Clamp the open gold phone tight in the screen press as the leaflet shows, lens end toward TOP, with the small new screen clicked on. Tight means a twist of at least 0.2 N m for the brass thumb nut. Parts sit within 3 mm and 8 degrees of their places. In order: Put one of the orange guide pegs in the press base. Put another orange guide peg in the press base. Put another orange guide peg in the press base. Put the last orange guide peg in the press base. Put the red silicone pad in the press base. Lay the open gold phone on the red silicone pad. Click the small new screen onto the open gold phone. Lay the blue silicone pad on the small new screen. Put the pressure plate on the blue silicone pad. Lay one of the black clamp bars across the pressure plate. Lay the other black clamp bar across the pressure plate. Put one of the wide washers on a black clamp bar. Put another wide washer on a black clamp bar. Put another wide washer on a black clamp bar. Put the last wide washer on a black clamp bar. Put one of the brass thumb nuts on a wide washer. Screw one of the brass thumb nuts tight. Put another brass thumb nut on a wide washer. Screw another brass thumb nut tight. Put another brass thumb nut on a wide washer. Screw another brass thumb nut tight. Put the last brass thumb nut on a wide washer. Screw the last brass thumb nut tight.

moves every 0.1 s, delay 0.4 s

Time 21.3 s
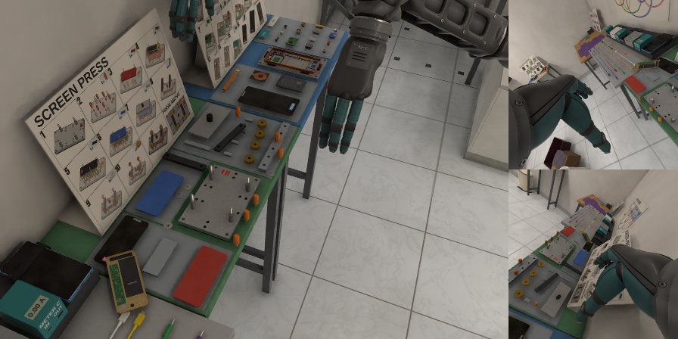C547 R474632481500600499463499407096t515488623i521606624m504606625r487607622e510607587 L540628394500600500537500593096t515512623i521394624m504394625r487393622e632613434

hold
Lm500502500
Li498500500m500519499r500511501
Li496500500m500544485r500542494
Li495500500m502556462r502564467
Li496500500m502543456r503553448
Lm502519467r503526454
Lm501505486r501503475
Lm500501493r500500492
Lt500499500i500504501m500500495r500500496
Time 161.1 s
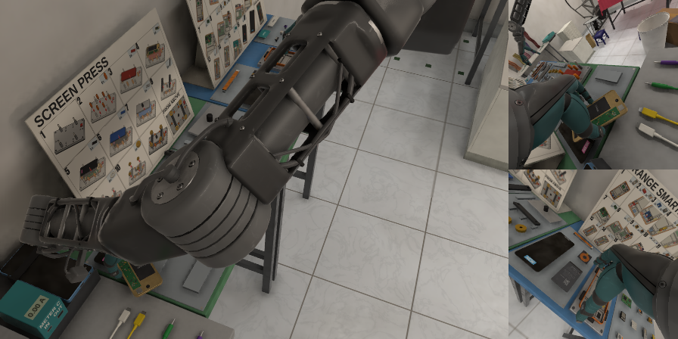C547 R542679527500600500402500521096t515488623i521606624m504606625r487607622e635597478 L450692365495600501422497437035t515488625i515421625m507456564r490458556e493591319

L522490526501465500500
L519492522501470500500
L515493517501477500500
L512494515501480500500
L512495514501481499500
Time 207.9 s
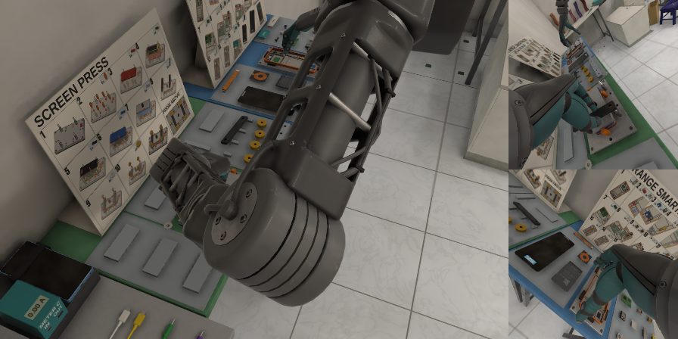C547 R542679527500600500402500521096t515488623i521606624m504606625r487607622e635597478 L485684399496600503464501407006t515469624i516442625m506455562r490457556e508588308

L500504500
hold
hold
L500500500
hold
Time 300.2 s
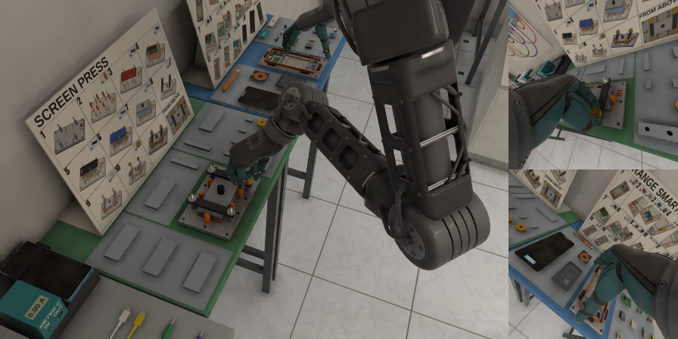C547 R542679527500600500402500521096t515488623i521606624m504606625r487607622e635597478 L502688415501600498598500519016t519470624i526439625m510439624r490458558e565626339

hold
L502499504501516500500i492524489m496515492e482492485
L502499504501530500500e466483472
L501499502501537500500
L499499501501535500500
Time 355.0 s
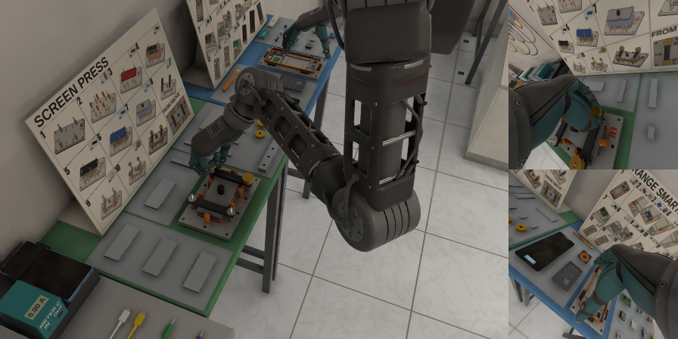C547 R542679527500600500402500521096t515488623i521606624m504606625r487607622e635597478 L482688424501600500592499538016t516468623i525437625m507439624r490460563e549636354

L499499502501512500500t503460479r500499497
L499499502501526500500
L499499501501535501500e478484459
L499500502500536501500i497524490m498515492r500499498
L499499502500526500500
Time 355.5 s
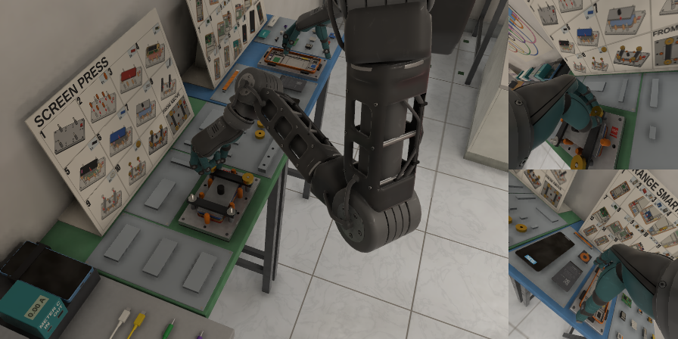C547 R542679527500600500402500521096t515488623i521606624m504606625r487607622e635597478 L482688423501600499593499537015t516469624i523436625m507441624r490460559e549636353

L500499502
hold
hold
L500500501501515500500
L500500501501529500500
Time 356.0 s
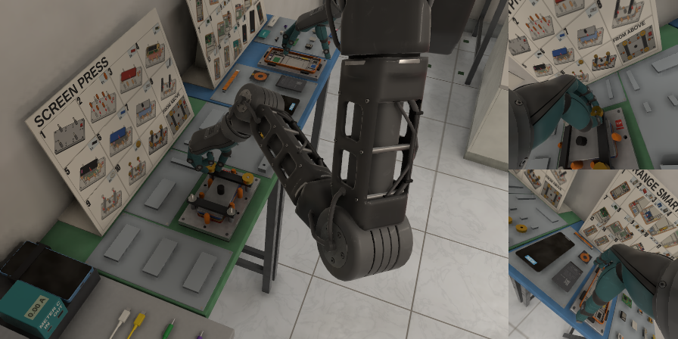C547 R542679527500600500402500521096t515488623i521606624m504606625r487607622e635597478 L481688423500600499599500488015t518469624i524435625m506442624r490458556e541630337

L500499501501537500500
L500499503500535500500t499461479m500512494r500499500
L501499504501523500500i496526489m500508496
L502499504
Lt505463480m499506497
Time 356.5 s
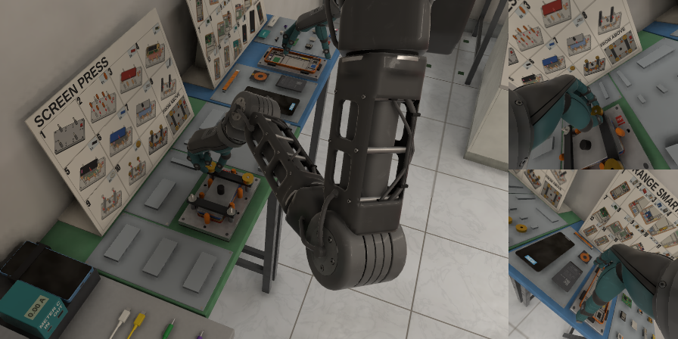C547 R542679527500600500402500521096t515488623i521606624m504606625r487607622e635597478 L481688423500600499593500462012t516467623i524435625m506445622r490458556e536626331

Lt512471486i495529488m498512494
Lt509477490i496522491m499510495
Lt503492498i499508498m499503499
Lt500500499i501498500m499498500
Lt499502499i499496500m499495500
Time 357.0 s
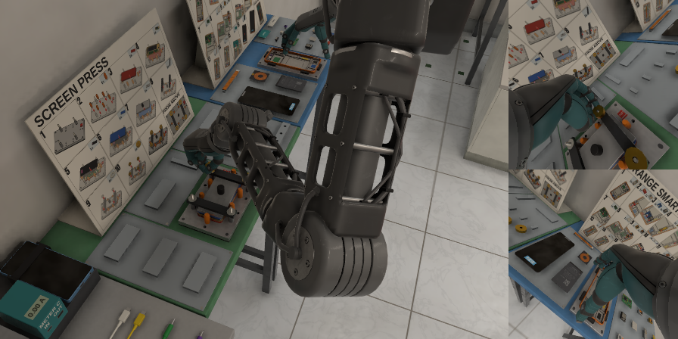C547 R541679527500600500402500521096t515488623i521606624m504606625r487607622e635597478 L480688422499600499579500439001t508459620i525437625m506448621r490457556e528619324

Lt500504499i500495499m500494500
Lt504512502i500492499m501483503r500502504
Lt508515504i499492500m500479505r500503506
Lt507511503i499497500m500476506r500502508
Lt504505502i499502501
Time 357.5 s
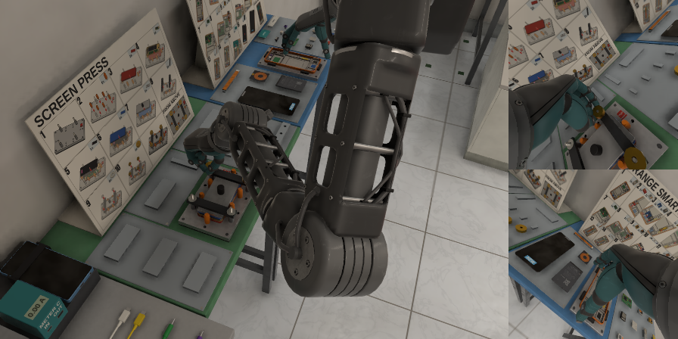C547 R542679527500600500402500521096t515488623i521606624m504606625r487607622e635597478 L480688423499600499579500439006t507462620i525434626m506448620r490457556e528619324

Li500504500m500499501r500500504
L500500499499497500500t501500501m500505500e499501501
L500499500500481499500m500506500
L500499501500463499500
L502500501500452500500
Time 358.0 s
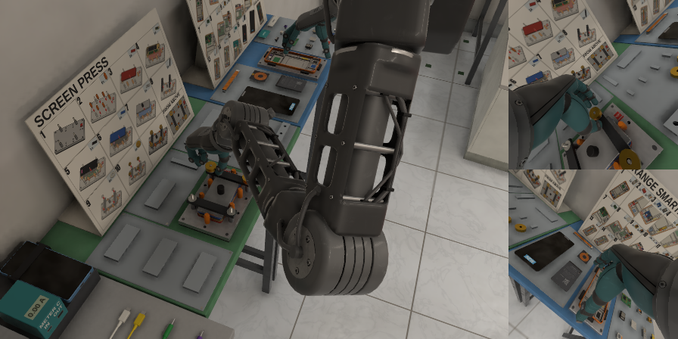C547 R542679527500600500402500521096t515488623i521606624m504606625r487607622e635597478 L481688424500600500579500439035t514476624i524428626m506423625r490459564e528619324

L501500501499450500500m500501500e540531549
L500500500499450500500
L499501500499453500500t500495500i500505500m500505500
L501501500499469500500t500494500m500505500
Lt500494500m500505500
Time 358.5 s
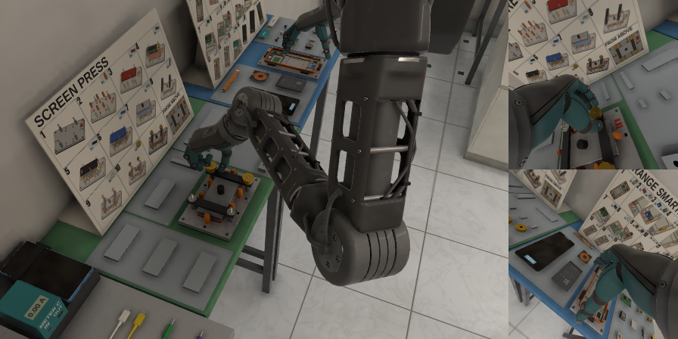C547 R542679527500600500402500521096t515488623i521606624m504606625r487607622e635597478 L482688424501600500599499486031t515476625i524430625m506430625r490460566e538627334

Lt500495500i500505500m500505500
Lt500500499i500505500m500505500
Li499500500m500505500
Lt501490497i499504498m500504498
Lt503471491i498512496m499511495r500500498
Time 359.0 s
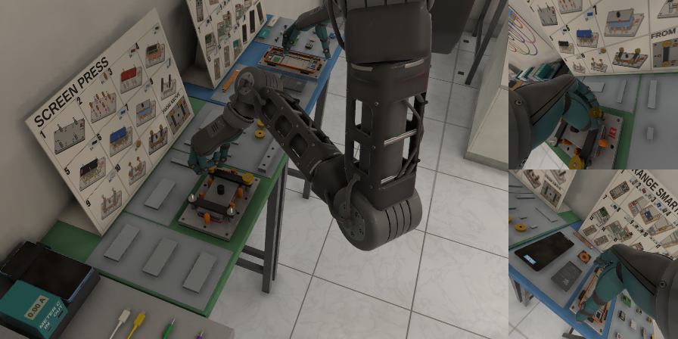C547 R542679527500600500402500521096t515488623i521606624m504606625r487607622e635597478 L482688424501600500593499538021t515471625i524435625m506435625r490460566e550636354

Lt505458481i497520492m499517490r500500497
L500500500t504466486i497516494m499515492
Lt505469487i497517494r500500497
Lt507470487m500514494r500500497
Lt508470487
Lt509466484i496519493m500515493r500500497
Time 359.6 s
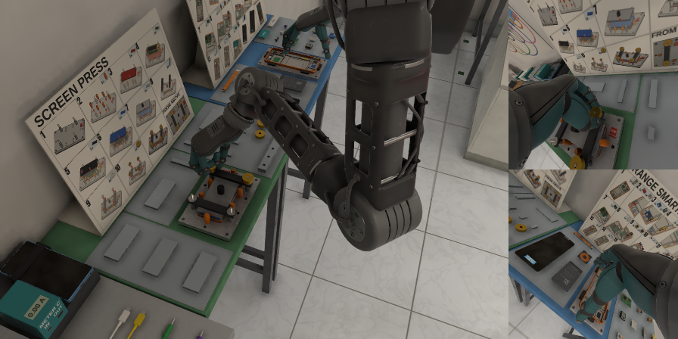C547 R542679527500600500402500521096t515488623i521606624m504606625r487607622e635597478 L482688424501600500593499538016t514468624i524437625m506438625r490460564e550636354

Lt509462480i496522491m499517491
Lt509458477i496524490m499518490r500499497
Lm500515491
L498500502500502500500i493525489m501510495
L497499502500515500500t510461478i489524489m502508496r500499499e489495482
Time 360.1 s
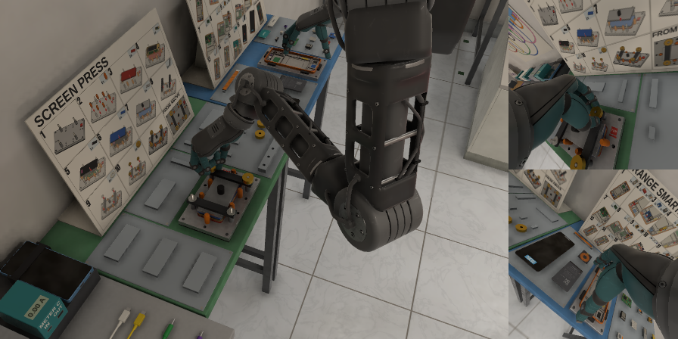C547 R542679527500600500402500521096t515488623i521606624m504606625r487607622e635597478 L482688424501600500593499538014t513467624i525437625m506440625r490460560e550636354

L497499502501529500500
L497499502501536501500t512461478i489526488r500499499
L497499503501535501500i498530487m500506497r499499499
L497498504501523500500
L498499505501510500500t504460477i493531486m500500501
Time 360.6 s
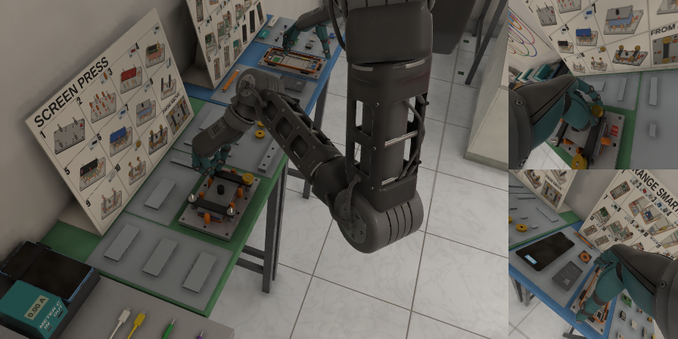C547 R542679527500600500402500521096t515488623i521606624m504606625r487607622e635597478 L482688423501600499595499532007t512465623i530437625m504447622r490459557e549635351

Lm500497502
hold
Lt502469486i495525491
Lt501489497i498509498m500499501
Lt500501500i500499500m500499500
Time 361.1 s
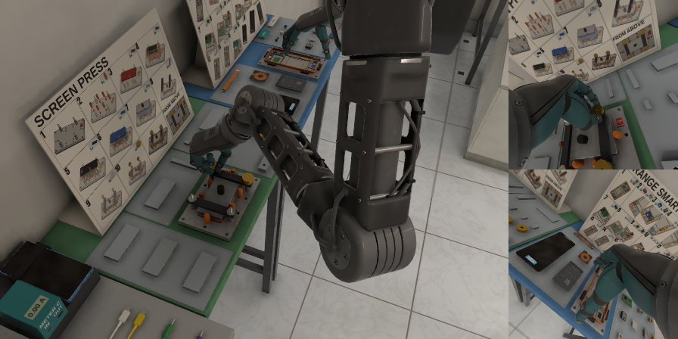C547 R542679527500600500402500521096t515488623i521606624m504606625r487607622e635597478 L482688422501600499599499488007t518466623i526434626m505453619r489457556e541629336

Lt500503500i500497500m500497501
Lt500504500i501495500m500494501
Lt499509500i499491499m501479505r500502504
Lt497510500i498496499m501473506r501501505
Lt498506500i498501499m502469508r501501505
Lt498501500i499504500m502470508r500501506
Lm501495502r500501505
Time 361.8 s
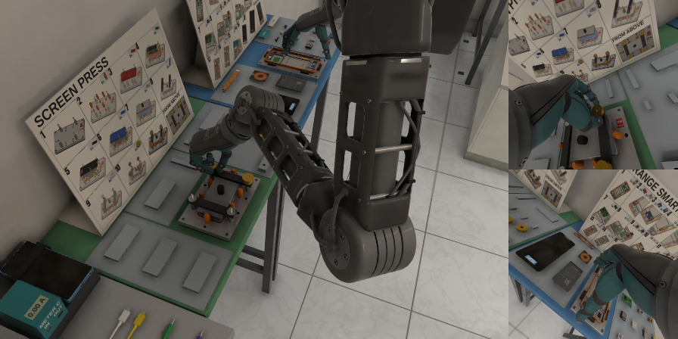C547 R542679527500600500402500521096t515488623i521606624m504606625r487607622e635597478 L482688423500600499599499487014t518470624i526430626m505453618r489457556e541629336

Li500502500m500506500r500501504
Lm499510499r500500502
Lm499506499
Lm500503500
L500499500
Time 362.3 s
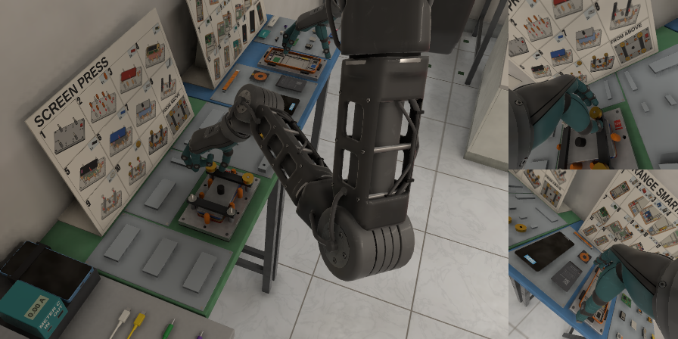C547 R542679527500600500402500521096t515488623i521606624m504606625r487607622e635597478 L481688424500600500599500487036t515477624i524429625m507421626r490460564e541629337

L500493500e496499498
L500488501500499500500t500496500i500505500m500505500
L503489501500494500500
L507493502500488500500
L510497502500484500500t500496499i499502499m500503499
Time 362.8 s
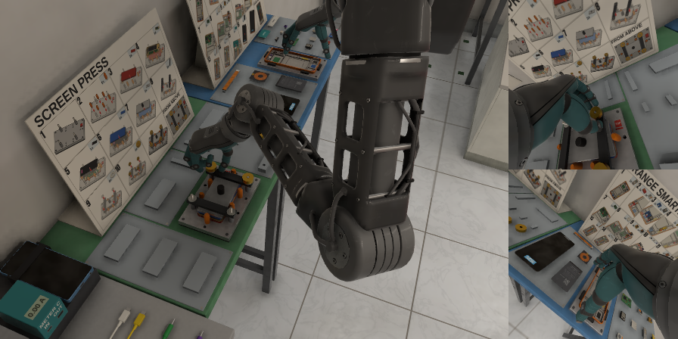C547 R542679527500600500402500521096t515488623i521606624m504606625r487607622e635597478 L481688424500600500599500487031t515476624i524430625m507430625r490459566e541629337

L510498501500484500500t501486496i499507498m500507497r500500498
L507499500500488500500t500497499i499502499m500502499r500501500
L504500500499493500500t501491498i499505499m500505499r500500498
Lt499507503i501496502m500496502r500500502
Lt499506502r500500501
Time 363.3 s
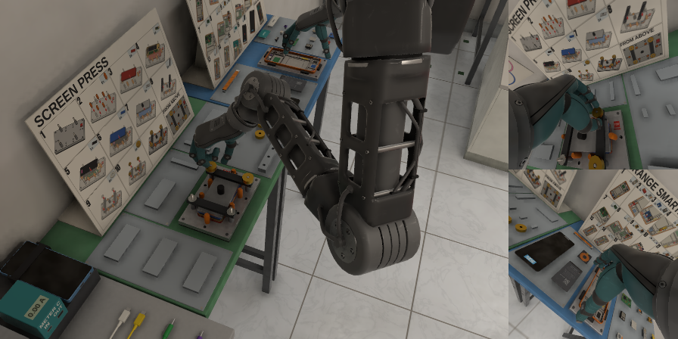C547 R542679527500600500402500521096t515488623i521606624m504606625r487607622e635597478 L484684424500600500600500504021t515471624i524436625m506435625r490459566e545631340

hold
Li500498500
Lm500499500
hold
hold
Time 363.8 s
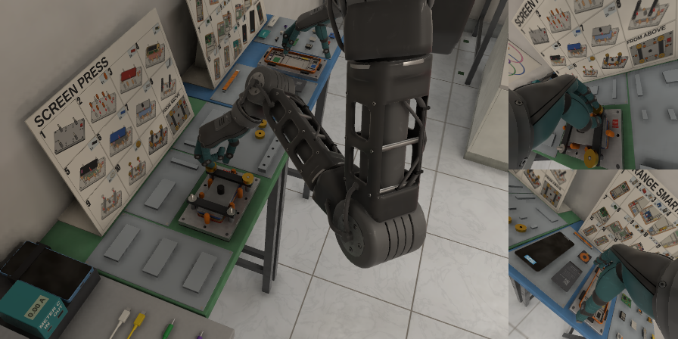C547 R542679527500600500402500521096t515488623i521606624m504606625r487607622e635597478 L486684424500600499599500513019t515470624i524436626m506436625r490460566e548633344

hold
L500502500
L500505501
L500506501
L500506501
L501507500
L502509500
hold
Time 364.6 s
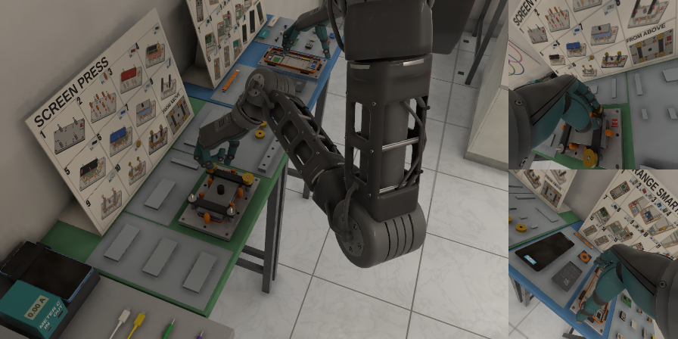C547 R542679527500600500402500521096t515488623i521606624m504606625r487607622e635597478 L486685425500600499599500513022t515471624i524435625m506435625r490460566e548633344

L503508500500500498500i501497501
Li501496502m500497502
Li501495502m500496502
L504508500500502498500
L504509499499508498500i501494502m500495502
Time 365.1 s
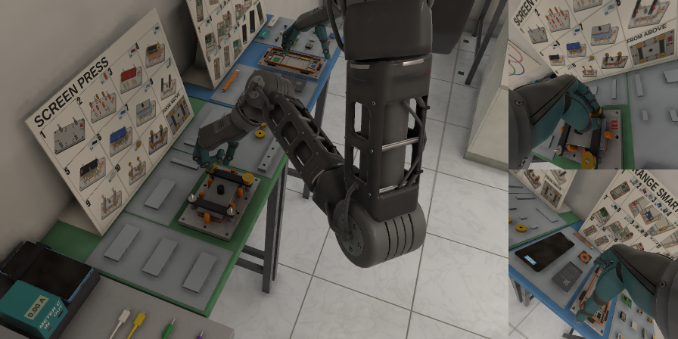C547 R541679527500600500402500521096t515488623i521606624m504606625r487607622e635597478 L485685425499600500599501513019t515471624i523437624m506437624r490460566e548633345

L504510498499514498500i502493502e488492482
L503511497499518498500m500495502
L504512496500519498500i502493502m501494502
L504512496500519498500
L504512496499519498500i502492503m501494503
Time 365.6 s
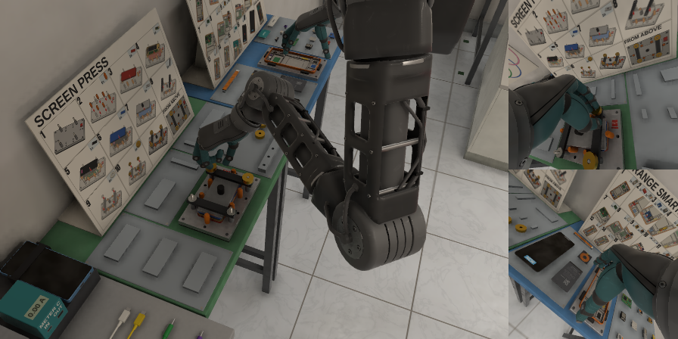C547 R542679527500600500402500521096t515488623i521606624m504606625r487607622e635597478 L485685424499600500600501507020t515471624i523437625m506437624r490460566e548632343

L504512497498519498500m500493503
L504512497498518498500i502492503
L504513497499512497500
L505513498i503492502m500494502
hold
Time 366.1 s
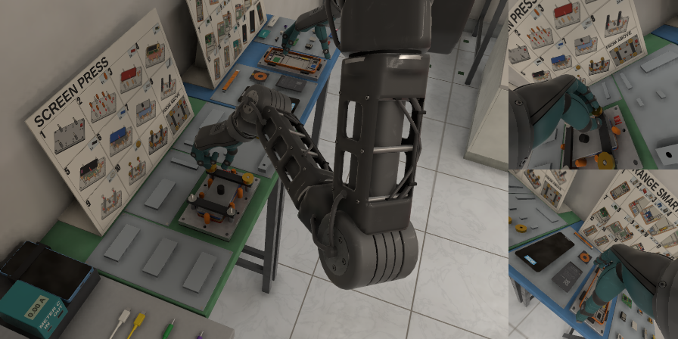C547 R541679527500600500402500521096t515488623i521606624m504606625r487607622e635597478 L484685423498600501597502474020t515471624i523436625m507436625r490460566e541626332

Li503491501
L506513499498501498500
L507513498498508498500
L508513497498515497500
L507513496498518497500
L506513497498517497500
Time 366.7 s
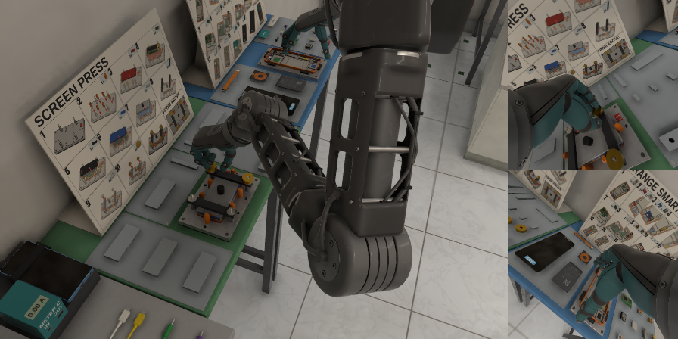C547 R541679527500600500402500521096t515488623i521606624m504606625r487607622e635597478 L484685422498600502592502462022t515471624i524435625m506434625r490460566e536622327

L506513498498512497500i502496502
Li502497502
Li502498502
L508513499i502498501m500496502
L508512499i502498501
